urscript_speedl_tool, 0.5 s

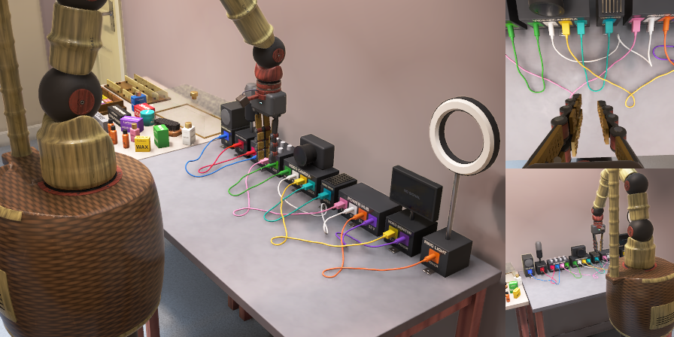R 42 708 1590, 0 100 0, 57 0 -82, 25. Base. Camera 1697, 0 43 90, 100 0 0

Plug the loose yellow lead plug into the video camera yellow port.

halt
